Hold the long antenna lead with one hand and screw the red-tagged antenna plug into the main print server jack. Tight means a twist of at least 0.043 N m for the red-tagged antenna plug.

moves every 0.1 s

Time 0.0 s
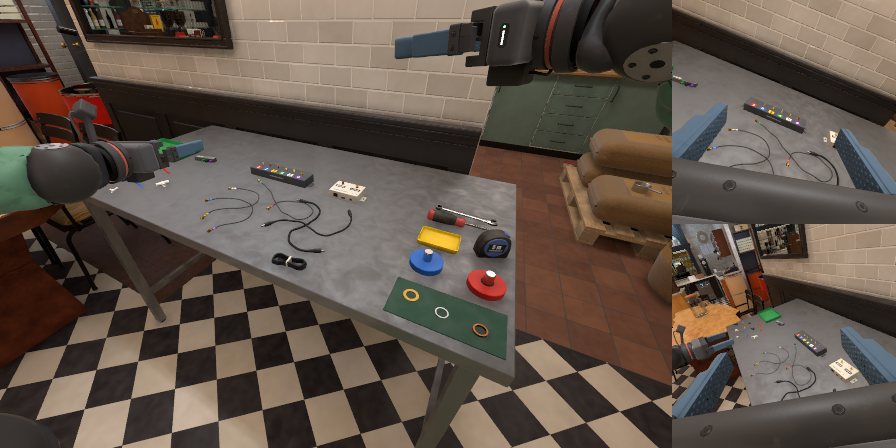C536 R529507357440514579580500560110e663570295 L416554400532514594595490469110e308531261

R501499498500500500497 L501498498
R497499502495498503500
R492499507488495509493
R487500513480492513500
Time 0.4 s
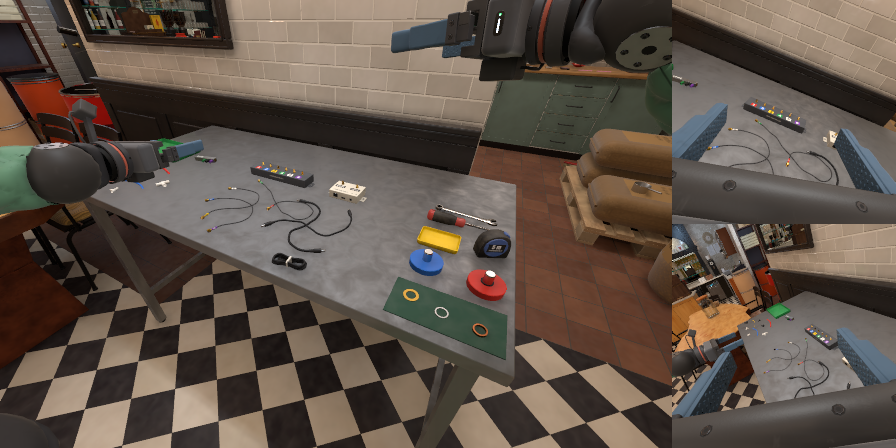C536 R527507360435518574576515563103e662571298 L416554400532514594595490469110e308530262

R484503516474491516494
R482504517468491518500
R481506517464492518495e472516526
R482507516463494516500
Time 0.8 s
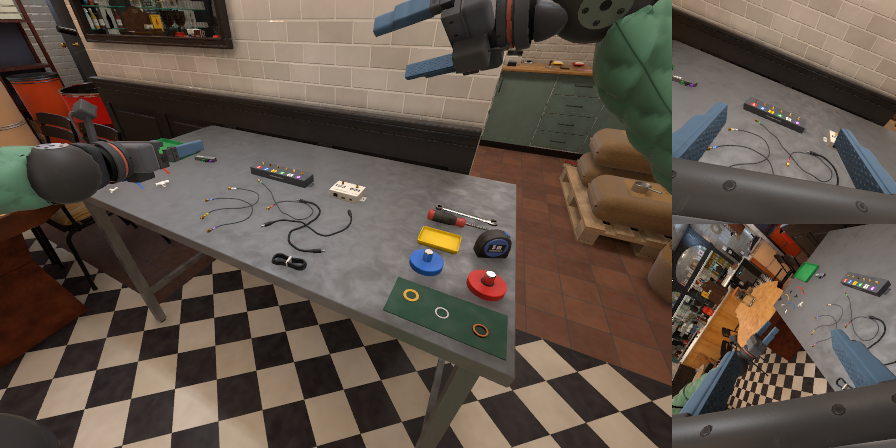C536 R519510368420529553558563552092e653576307 L416554400532514594595490469110e308531261

R483509515461496514495
R485510515460498511500
R484511515458499509495
R485512515459501507500
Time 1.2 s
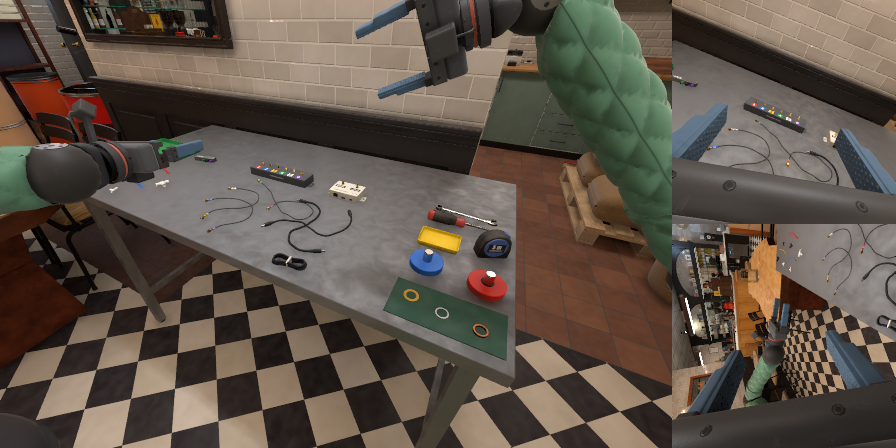C536 R511515376413540529543590504082e642578316 L416554400532514594595490469110e308530261

R485513515458503505494
R486513514459505502500e482492515
R487514514459506500495e483489514
R487515515458508498500
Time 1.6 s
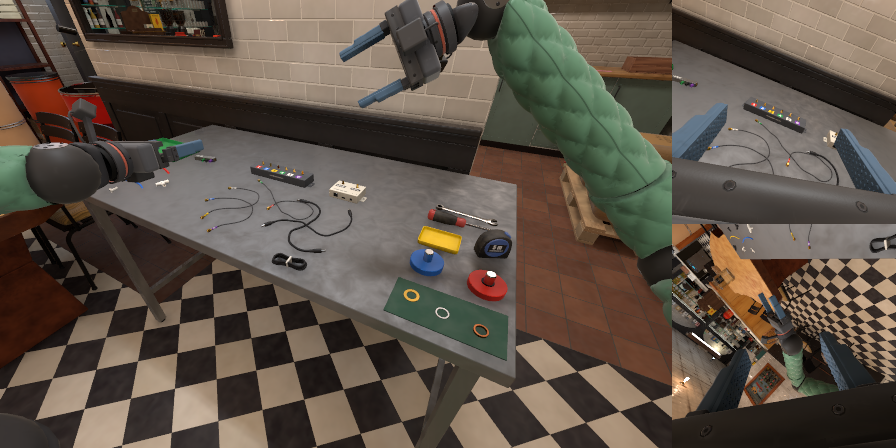C536 R505522383412548508537576446071e635575322 L416554400532514594595490469110e308530261

R487516515460509496495
R487518516460511494500
R487518516461513492495e482484513
R488518516462514490500e483482512
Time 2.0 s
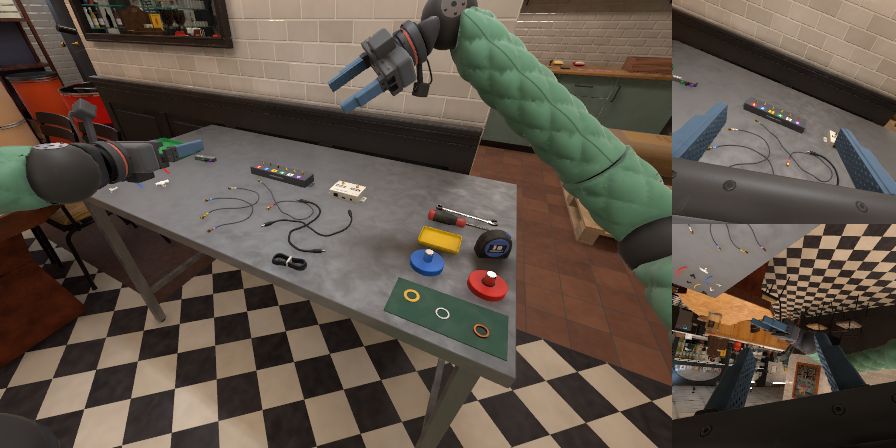C536 R499530390417555491528527408061e628570328 L416554400532514594595490469110e308530261

R487519516461515489495e480483513
R487520517463516488500e480483512
R487521517464517486494e479481512
R488522518465519485500e478481512
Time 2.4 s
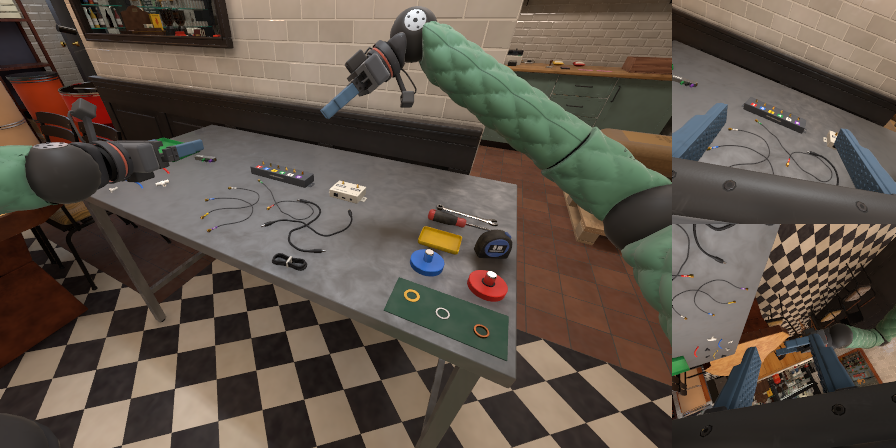C536 R494540399423560478503468405050e621561332 L416554399532514594595490469110e308530261

R487523518467520484495
R487522518469521484500
R487524518469522483495
R487527520469524482500e471485512
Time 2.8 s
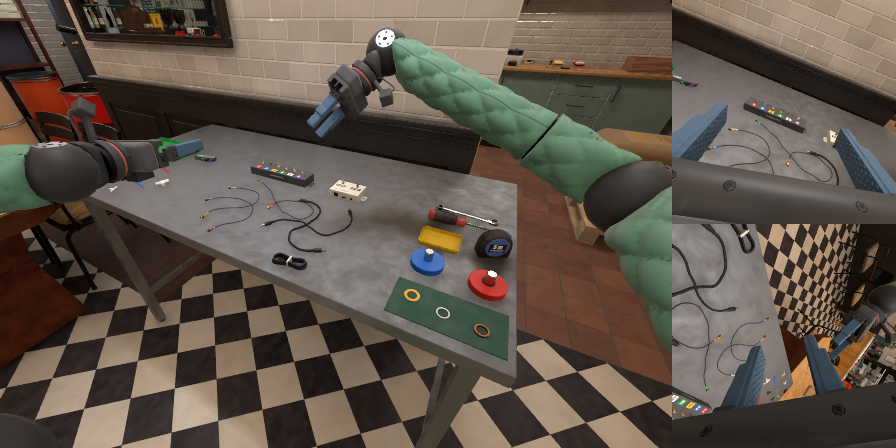C536 R488551407430565470464432436040e612554337 L416554399532514594595490469110e308530260

R486527520470525482495e470486511
R486528520472526482500e469487511
R485529521473526482500e467490510
R485528522474527482500e462491512
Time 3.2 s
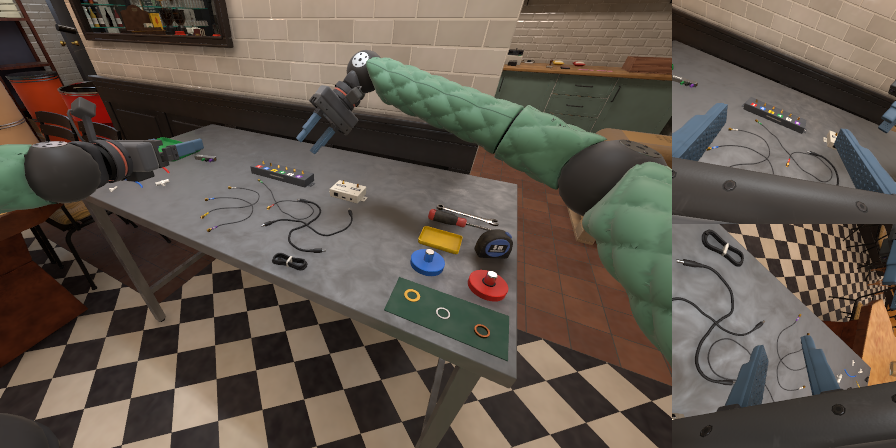C536 R482564417435569467430429490035e602548341 L416554399532514594595490469110e308530260

R485533523474528481500e459494511
R484533523476529482500
R483536525476530482500 L501498499
R483537526477531483500
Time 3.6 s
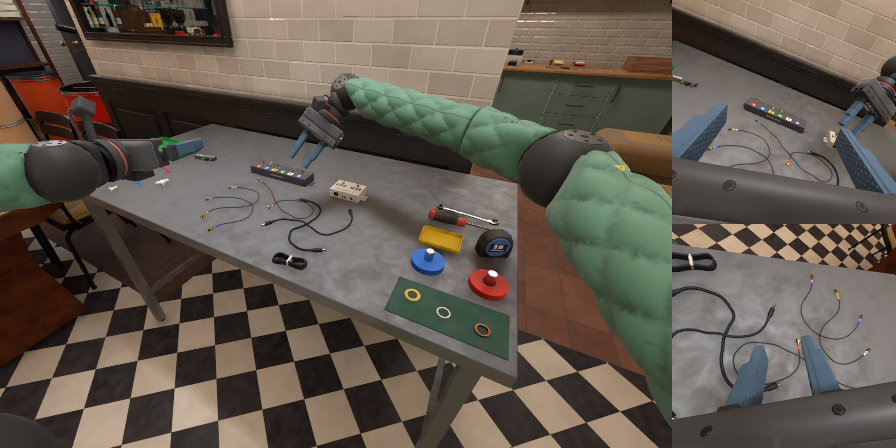C536 R475580429440572466423457546035e586545345 L416553399532514594595490469110e309530260

R482541527478532483500e449509508
R482541526480531485500e447511507
R482539525483529487500e446517505
R484535522487525489500e449521503
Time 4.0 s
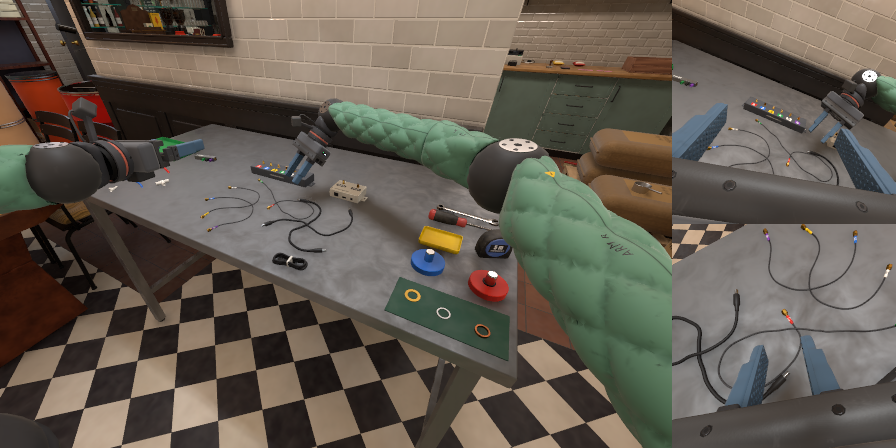C536 R467598441441575471447491584035e568550348 L417554399532514594595490469110e309530261

R488526517491518492500e453517501
R494515509495511496500e466513500
R498506502e477509500
hold
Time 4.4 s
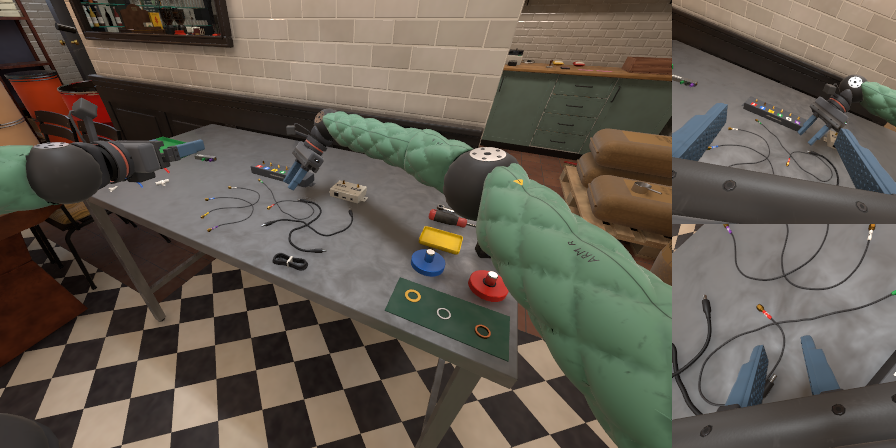C536 R465604445442577473459500591035e560553348 L417554399532514594595490469110e309530260

hold
R499500497500500500483
R495504495500499500500
R490508492500498500500
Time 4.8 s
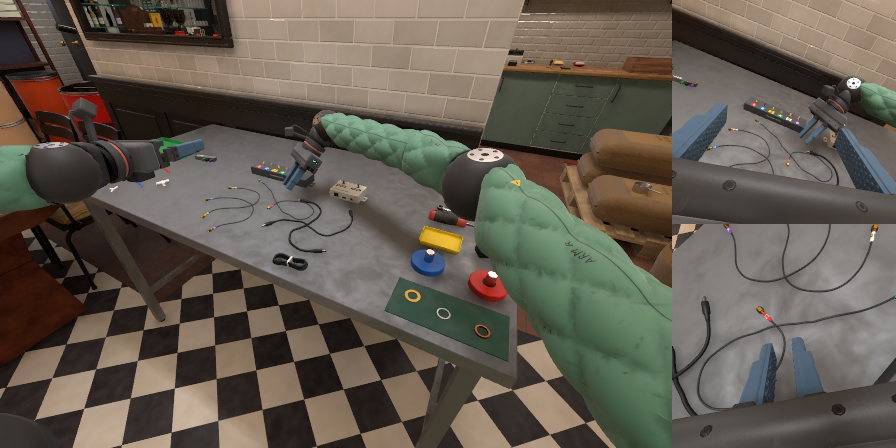C536 R463606444442577473458500591018e559553348 L417554399532514594595490469110e309530261

R485513489500496500500
R483516487500494500500
R486513489501495500500 L500498498
R490508491501497500500
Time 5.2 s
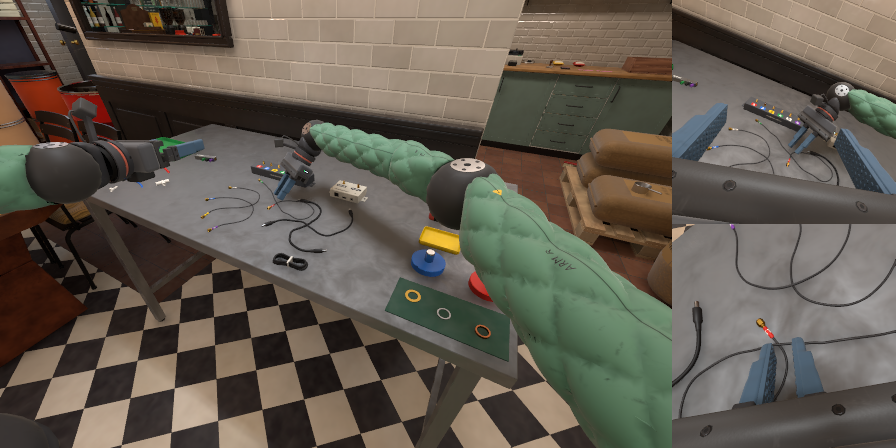C536 R456612440444577469452500587018e553558348 L417554399532514594595490469110e309530260

R496503494
L502498499
hold
L501498499
R501499498
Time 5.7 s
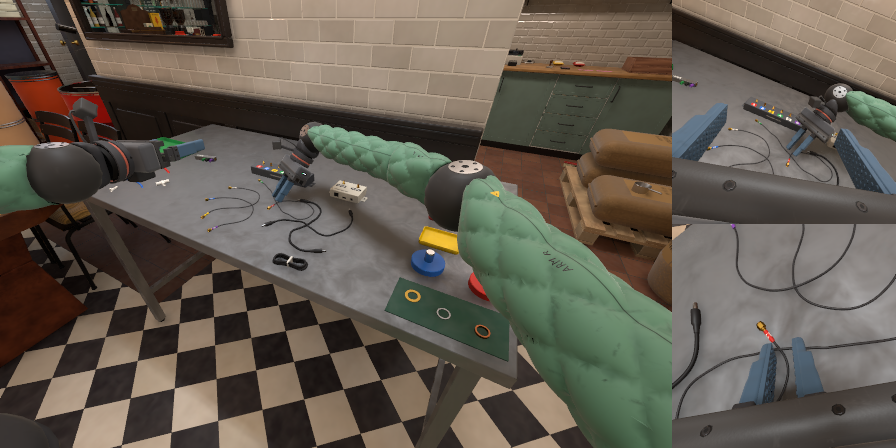C536 R455613440444577469451500587018e552558348 L417554399532514594595490469110e309530261

R501501498
R501504498500499500500
R501504498
R501503498500500500482
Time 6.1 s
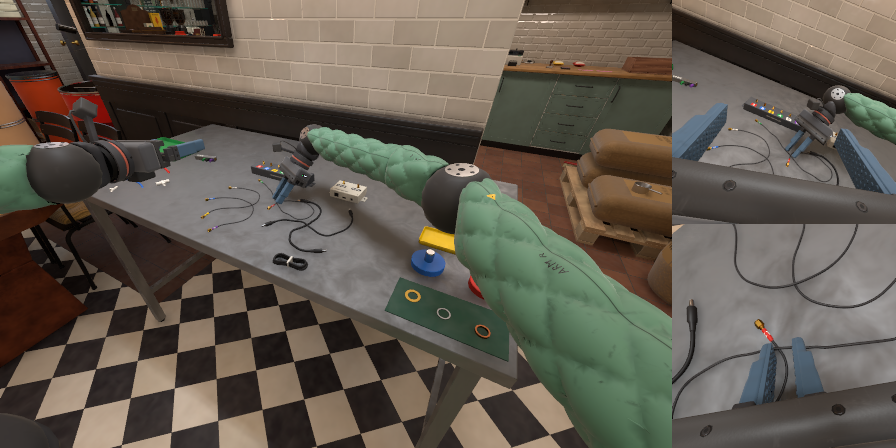C536 R455615440444577468450500587018e551560348 L417554399532514594595490469110e309530261

L500498498
hold
hold
hold
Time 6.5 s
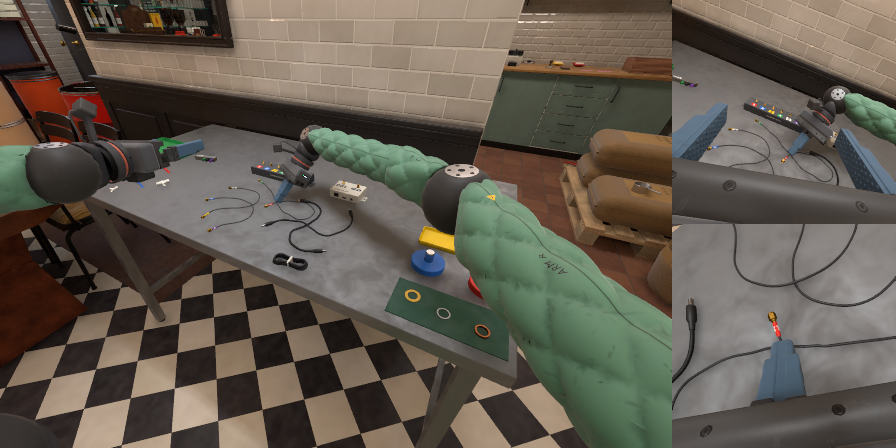C536 R455615440444577468451500587000e551560349 L417554399532514594595490469110e309530261

L501498499
hold
hold
R504498499503497502500
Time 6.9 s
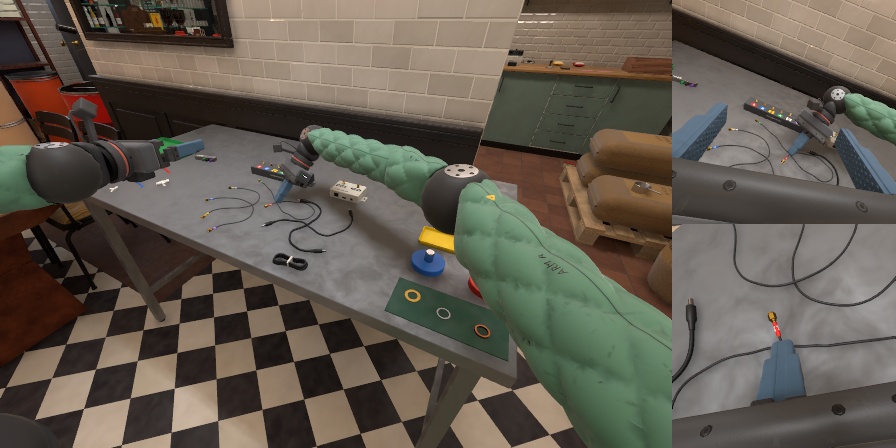C536 R455615440444577468450500587000e551560349 L417554399532514594595490469110e309530261

R507496501506494504500
R511493503511490506500
R514490504516485508500e502499501
R516486505520481509500
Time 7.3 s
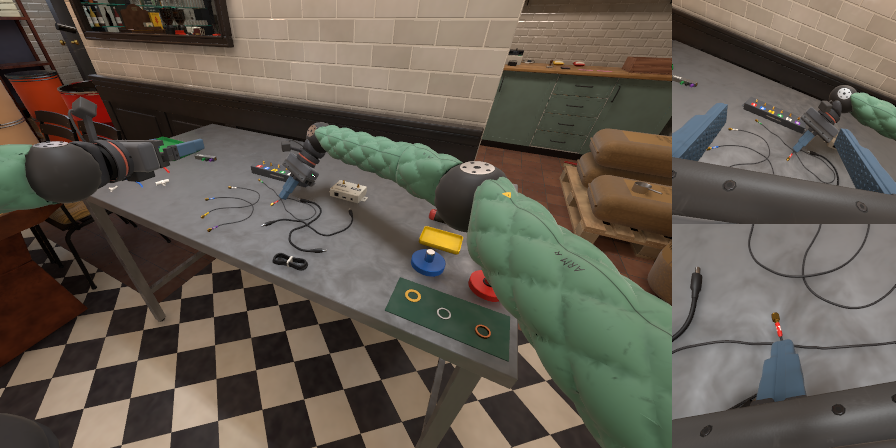C536 R460613442442577472436479574000e557559348 L417554399532514594595490469110e309530260

R515484505522480510500
R514483504522480510500
R513482503522480509500
R509481502520482507500
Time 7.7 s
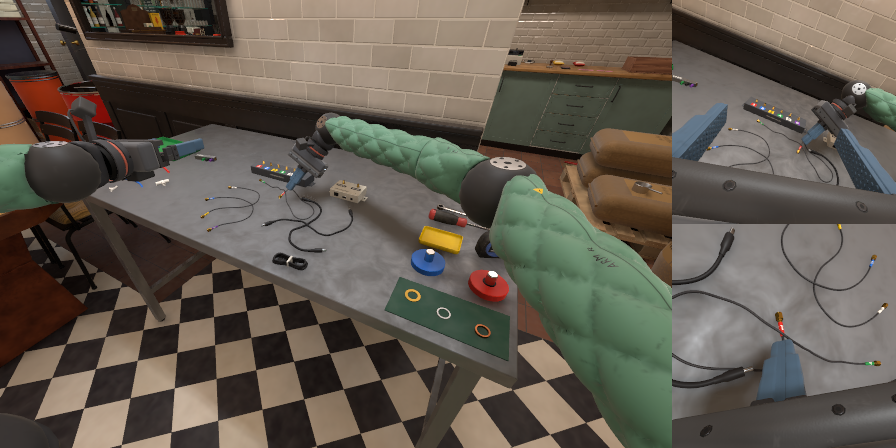C536 R466606444439577480423450540000e567557348 L417554399532514594595490469110e309530260

R507483501517485506500
R504489500509491504500e494500500
hold
hold
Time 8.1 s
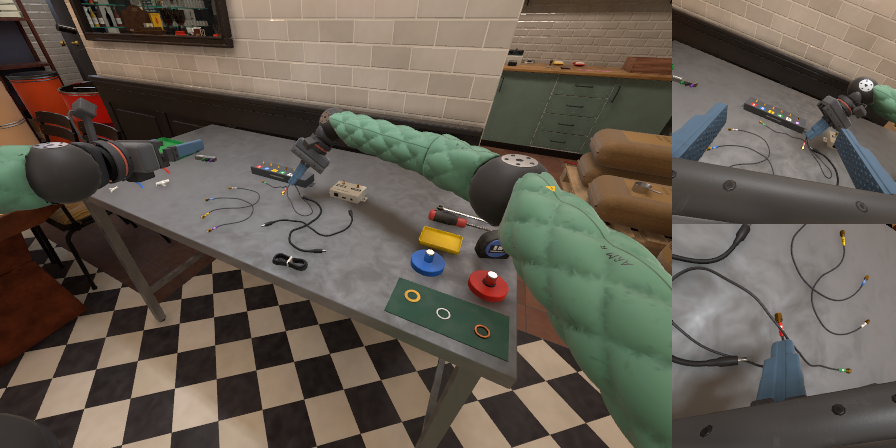C536 R467603445438577483422443525000e571556348 L416554399532514594595490469110e309530260

R500499498500500500500
hold
hold
hold
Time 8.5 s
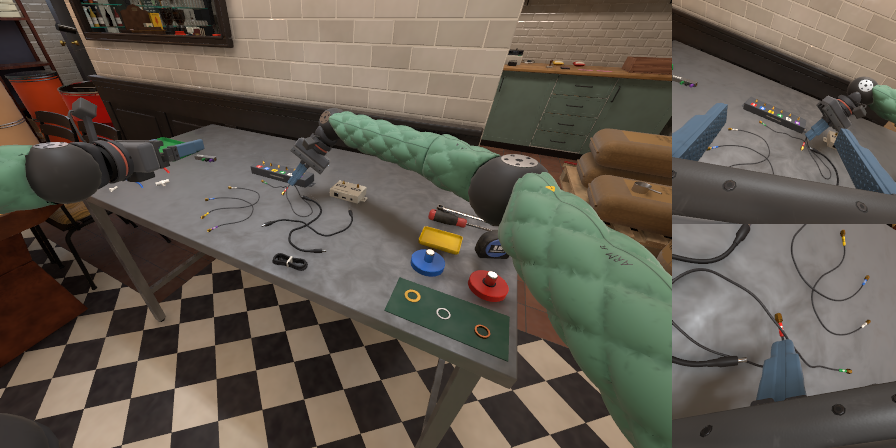C536 R467603445438577483422443525000e571556348 L417554399532514594595490469110e309530260

R501498498
hold
hold
hold
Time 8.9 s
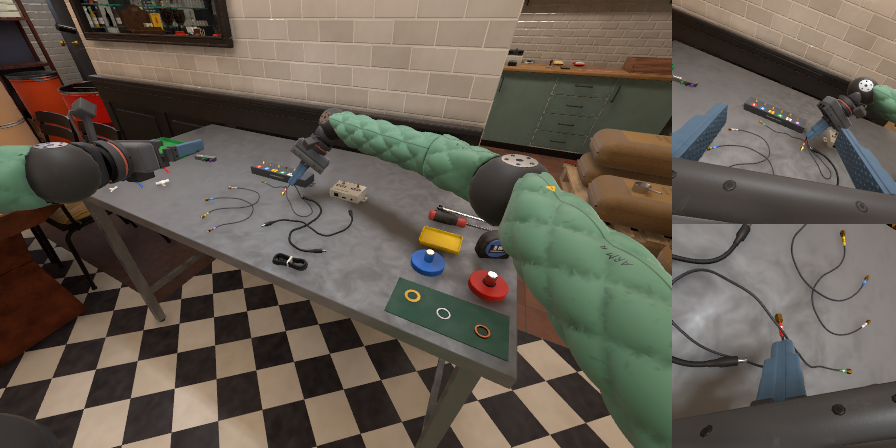C536 R467603445438577483422443525000e571556348 L416554399532514594595490469110e309530260

R498497495504497501500
R494495492508493502500
R490493488513488504500
R488491486519484506500
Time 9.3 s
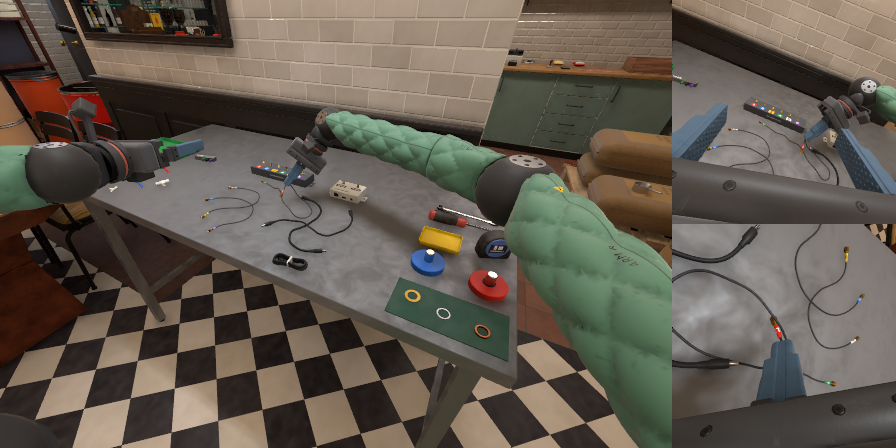C536 R463601441437577486422437505000e573556347 L416554399532514594595490469110e309530260

R489488486524480507500
R491486487527476507500e506505499
R493483490530474507500e507504498
R498482494532473506500e506506499
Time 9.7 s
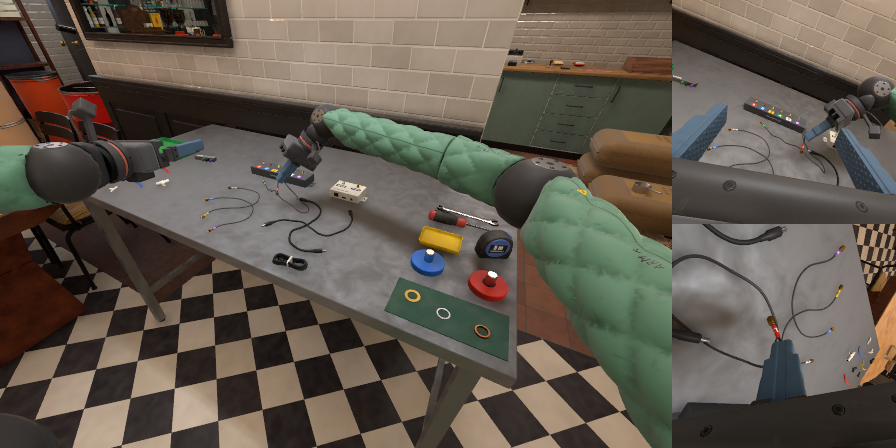C536 R459595437434575495436440451000e581557346 L416554399532514594595490469110e309530260

R503483497533473505500e507509499
R507484500533474504500e507511499
R510484503532475504500e507510499
R511487504528478502500
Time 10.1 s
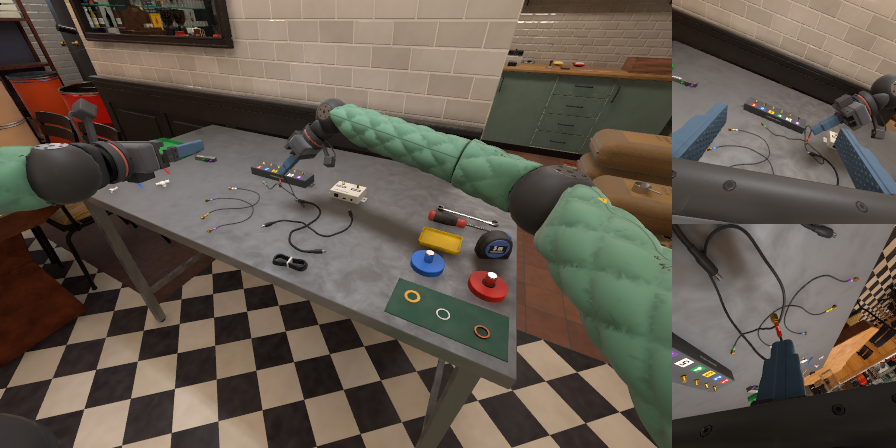C536 R462589439431572504466473410000e588559345 L416554399532514594595490469110e309530261

R510491505522483501500
R507492503515488501500
R505496501508494501500
R503498500503499500500
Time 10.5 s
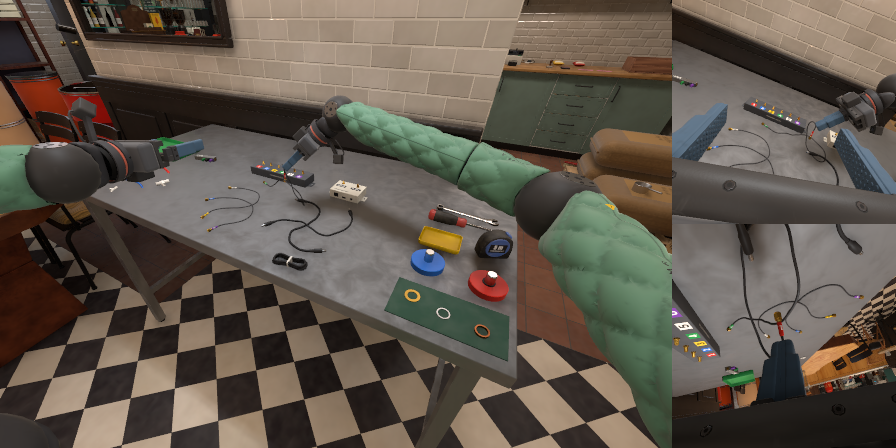C536 R465588440429570508480491402000e591562344 L416554399532514594595490469110e309530260

R501498499
hold
hold
hold
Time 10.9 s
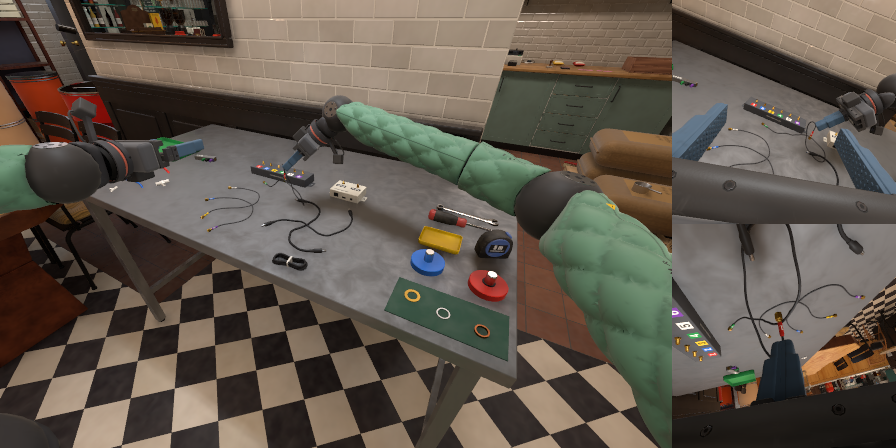C536 R465587440430570508480491402000e591561344 L416554399532514594595490469110e309530260

R501497498
R501496497
hold
hold
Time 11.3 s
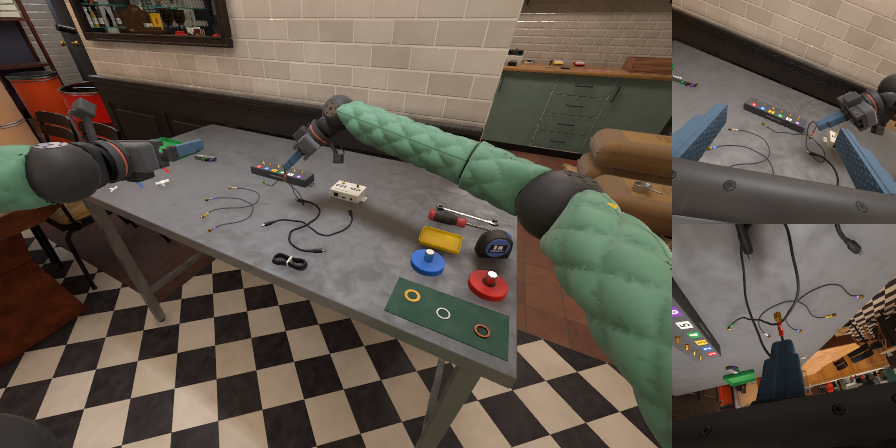C536 R465587440430570508480491402000e591561344 L416554399532514594595490469110e309530260

hold
hold
hold
hold
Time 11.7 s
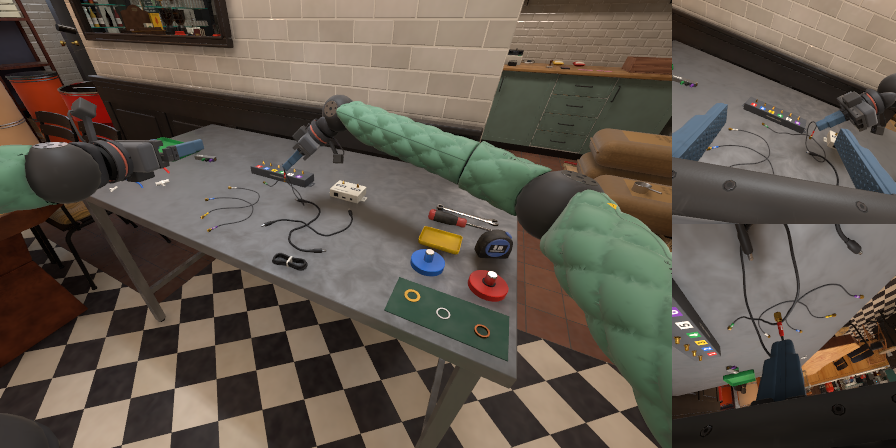C536 R465587440430570508480491402000e591561344 L416554399532514594595490469110e309530260

R496496495
R490493491
R483490487
R479488484e486492503
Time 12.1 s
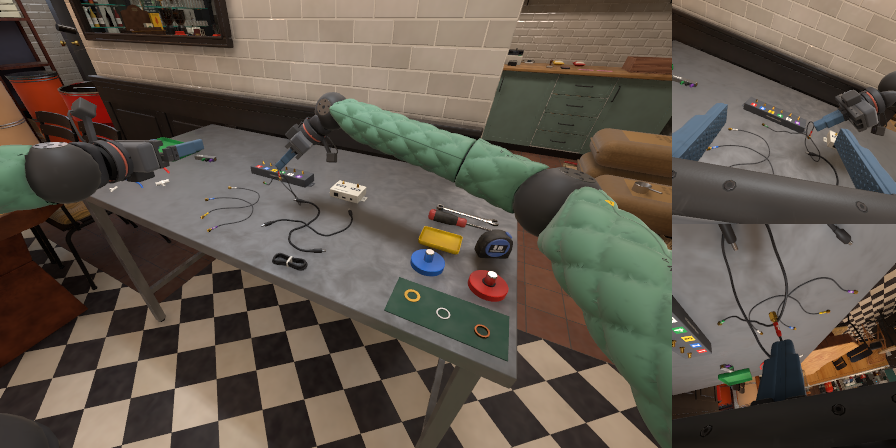C536 R459584436430570508480491402000e590560344 L416554399532514594595490469110e308530260

R478484483e484490504
R480481484
R484481489
R490482493
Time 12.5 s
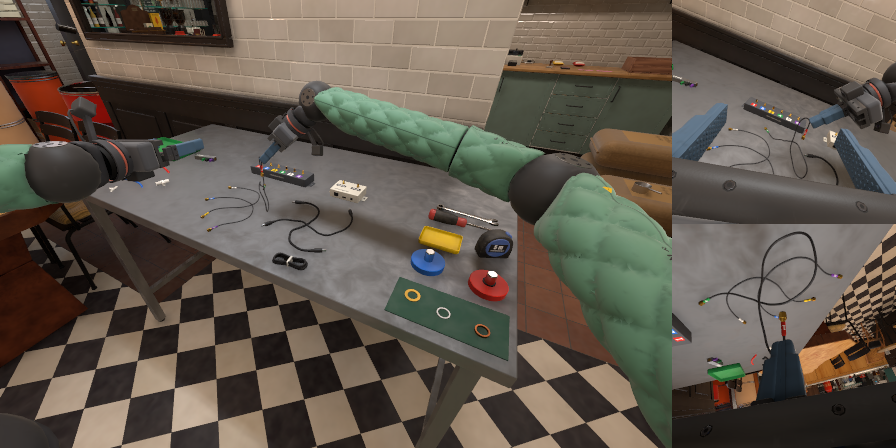C536 R451577431430571508480491402000e587554345 L416554399532514594595490469110e309530261

R496489496
hold
hold
hold
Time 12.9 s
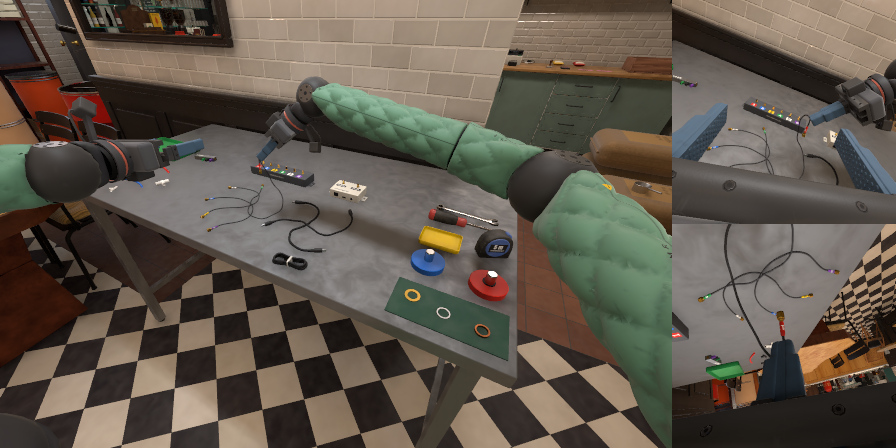C536 R450576431430570508480491402000e586553345 L416554399532514594595490469110e309530261

hold
hold
hold
hold
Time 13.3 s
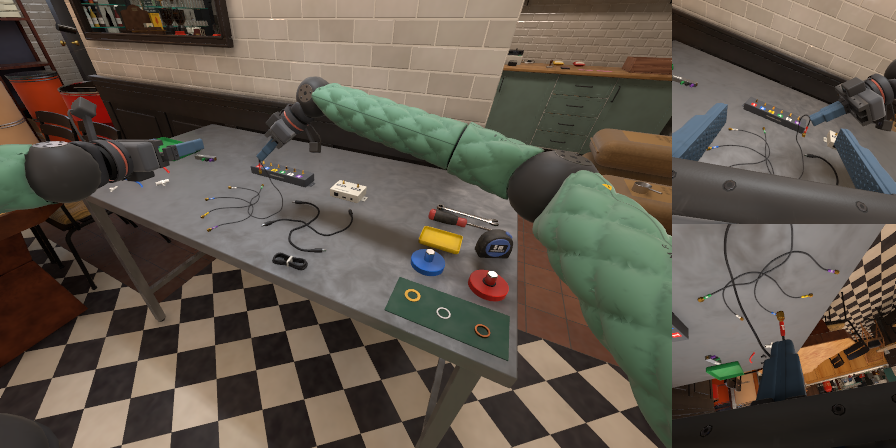C536 R450576431430570508480491402000e586553345 L416554399532514594595490469110e309530260

hold
hold
hold
hold
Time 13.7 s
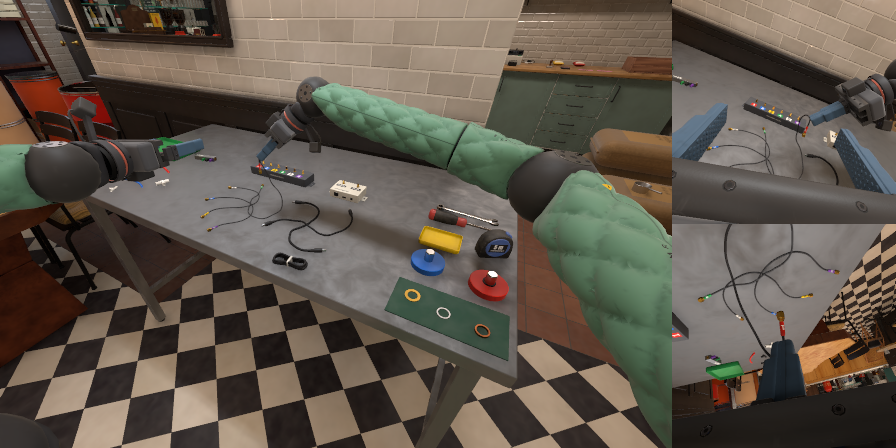C536 R450576431430570508480491402000e586553345 L416554399532514594595490469110e309530260

hold
hold
hold
hold
hold
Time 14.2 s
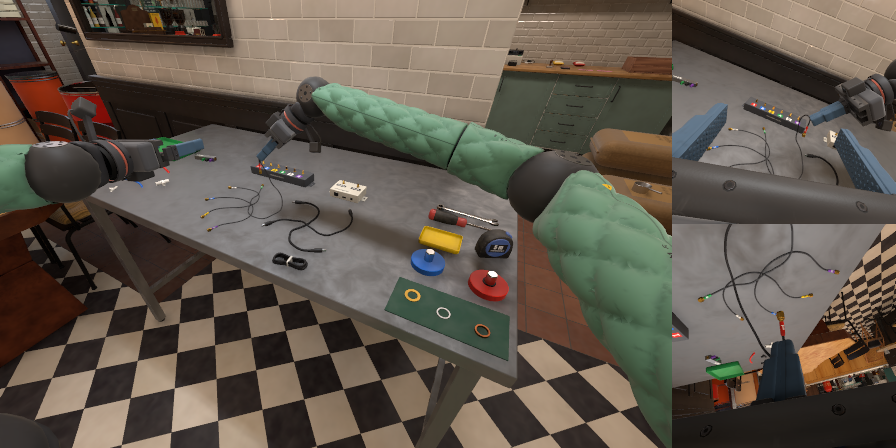C536 R450576431430570508480491402000e586553345 L416554399532514594595490469110e309530261

hold
hold
hold
hold
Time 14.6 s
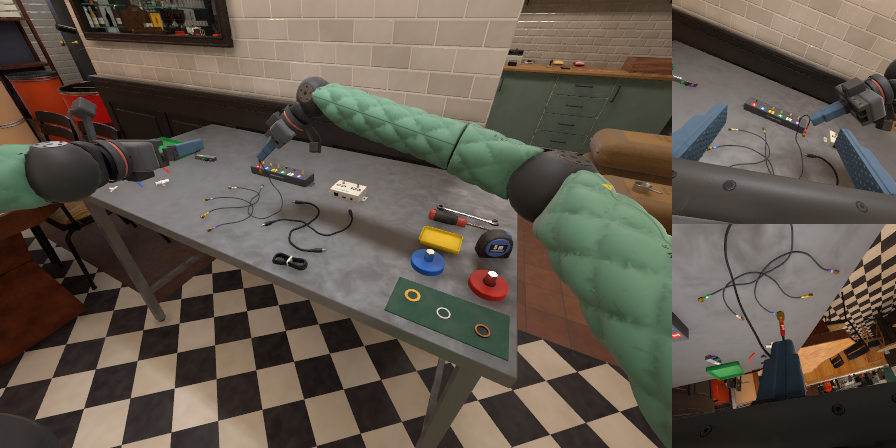C536 R450576431430570508480491402000e586553345 L416554399532514594595490469110e309530261

hold
hold
hold
hold
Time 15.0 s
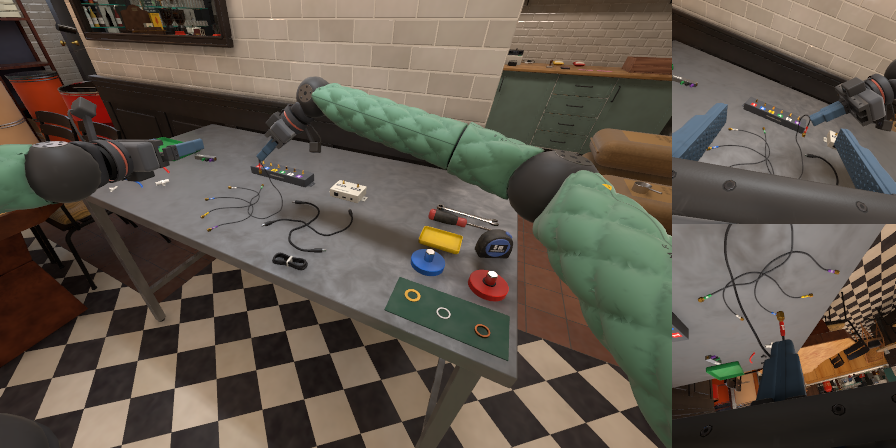C536 R450576431430570508480491402000e586553345 L416554399532514594595490469110e309530261

hold
hold
hold
hold
hold
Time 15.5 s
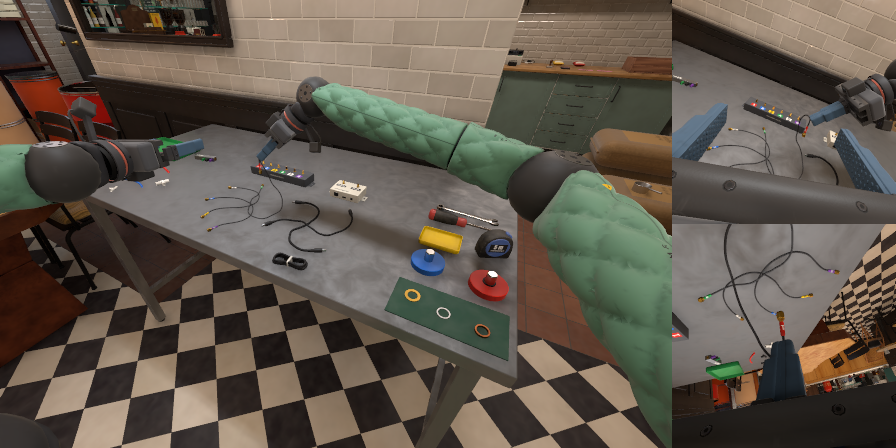C536 R450576431430570508480491402000e586553345 L416554399532514594595490469110e309530261

hold
hold
hold
hold
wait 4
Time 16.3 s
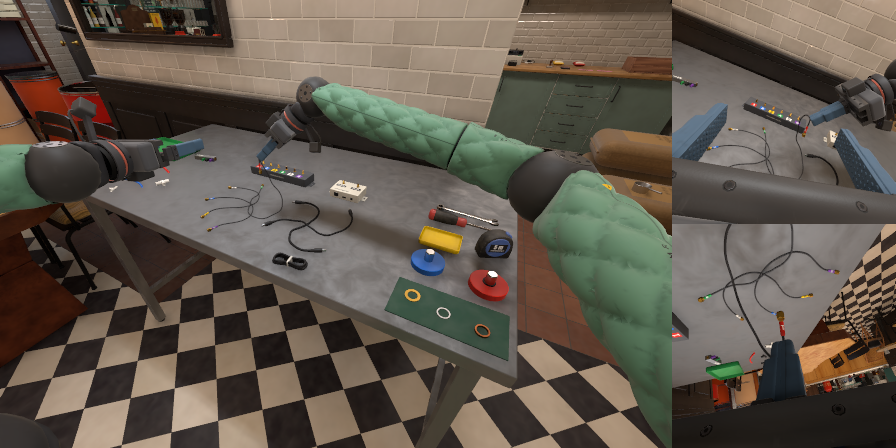C536 R450576431430570508480491402000e586553345 L416554399532514594595490469110e309530261

hold
hold
hold
hold
hold
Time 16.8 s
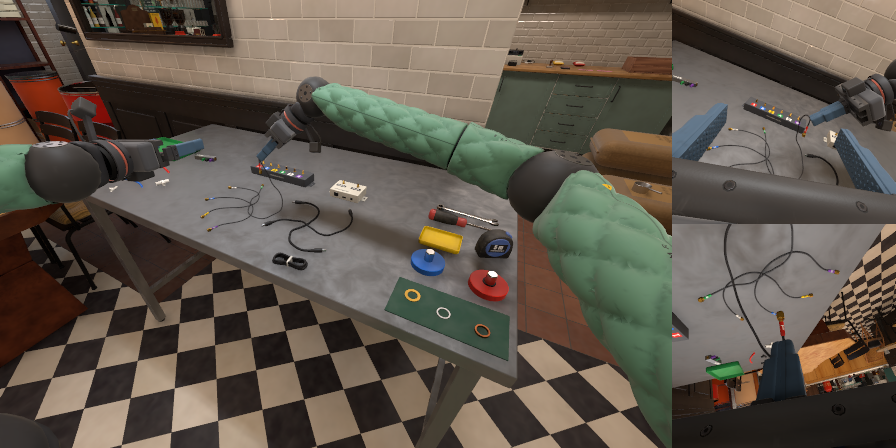C536 R450576431430570508480491402000e586553345 L416554399532514594595490469110e309530261

hold
hold
hold
hold
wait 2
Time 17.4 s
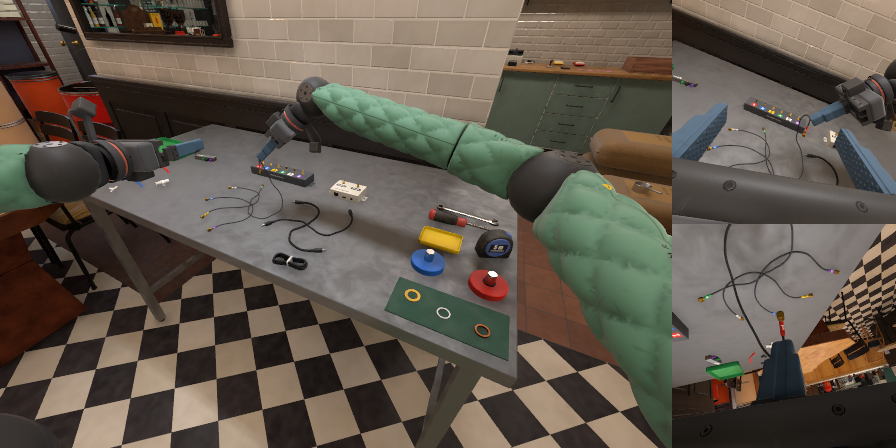C536 R450576431430570508480491402000e586553345 L416554399532514594595490469110e309530261

hold
hold
hold
hold
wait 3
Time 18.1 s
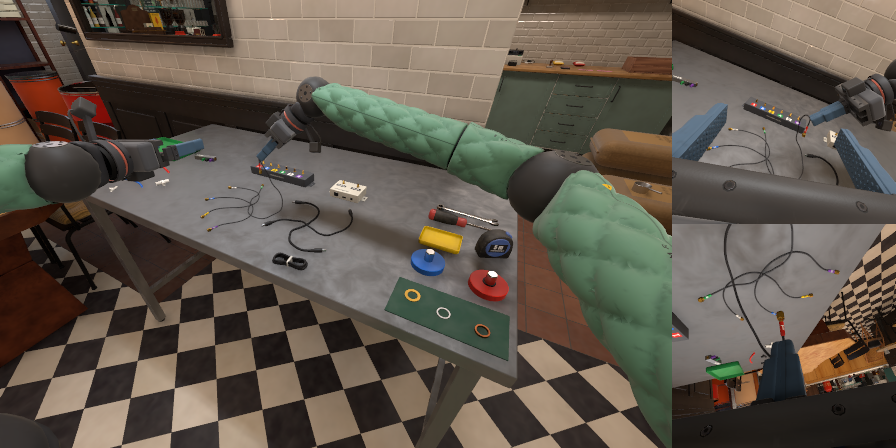C536 R450576431430570508480491402000e586553345 L416554399532514594595490469110e309530261

hold
hold
hold
hold
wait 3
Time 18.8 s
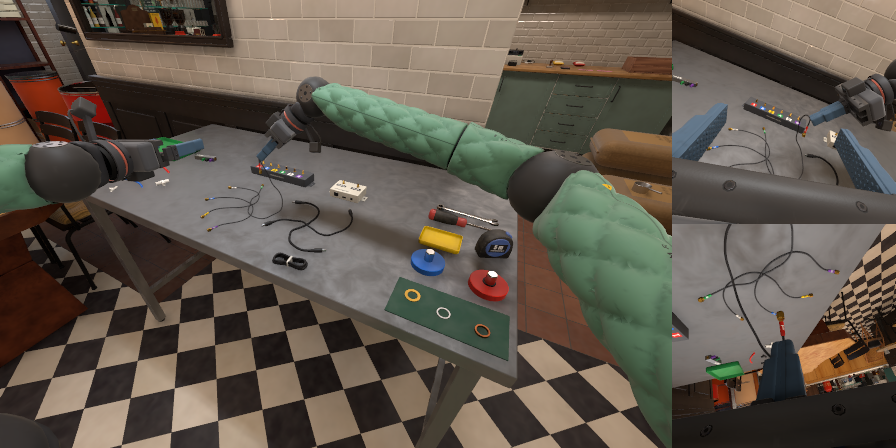C536 R450576431430570508480491402000e586553345 L416554399532514594595490469110e309530261

hold
hold
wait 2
R504498508501499500500 L511505502500506499495
R509497518501498500500 L522512505499512497486
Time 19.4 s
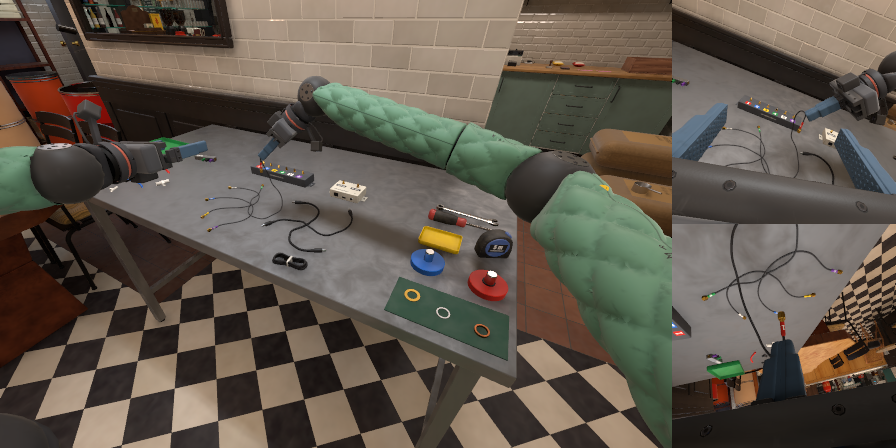C536 R451575434430571508481492402000e585554346 L420556400538514591592489463106e309531262

R515498526501497500500e482505503 L531519508498517495500
R521498529501496500500e480502504 L536523510497521495490
R528499530502495499500 L540525510497525495500
R532500528502495499500 L542527509497527495490
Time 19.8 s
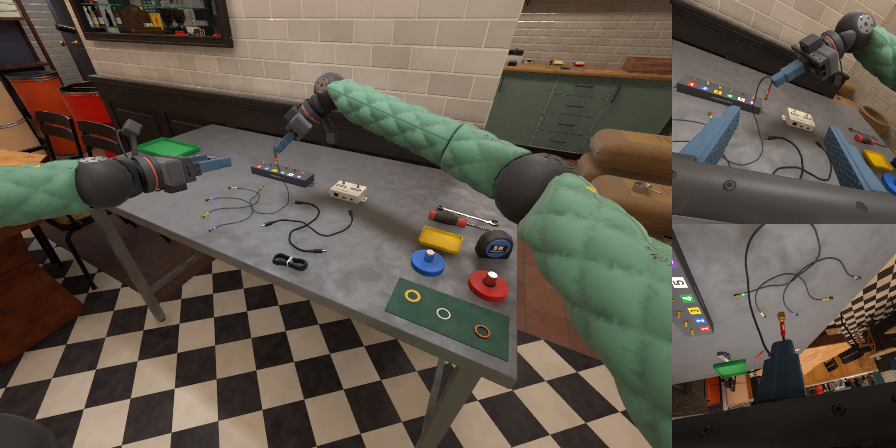C536 R462576446430571504487494401000e581555346 L435567404566514574575480437077e309540274

R535501525502495500500 L542527507497528495500
R537502523502495500500 L541525507498529496491
R540504520502495499500e489502502 L537522506498529497500
R541505517502495499500e490501502 L534521506498528500490
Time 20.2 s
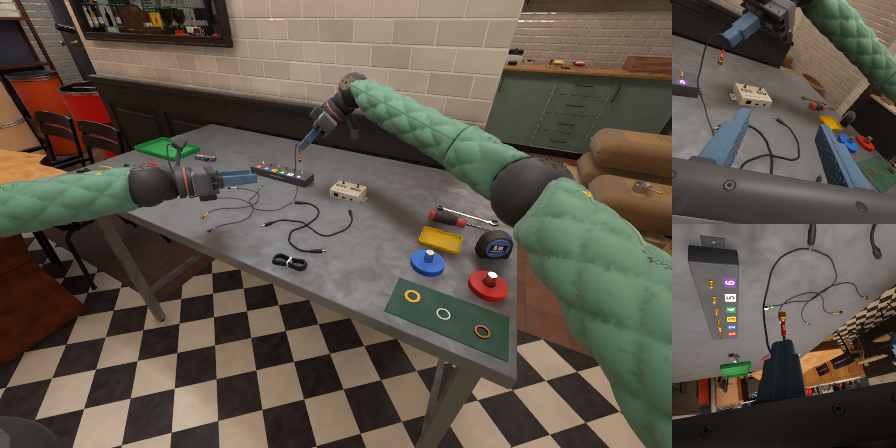C536 R478579456430571500495496400000e580557346 L452578407591512539541474412058e313553293

R539507513502495499500e491503501 L531514509499522505500
R535508509502495500500e491506501 L529508514500515509490
R533508506502496500500e493506501 L528505519500507512500
R530510503501497500500 L526505521500496512500
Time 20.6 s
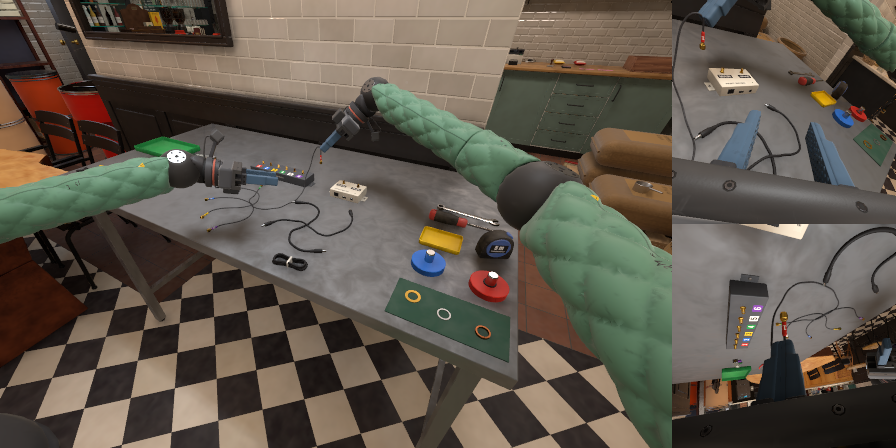C536 R493583460430572497502498400000e583558345 L464583414594525522528478407047e321567311

R529511501501497499500 L525504522500490512491
R526512499501498499500 L524505522500488511500
R522512498501498500500 L524507523500487510500
R521512497 L524508523500486509492
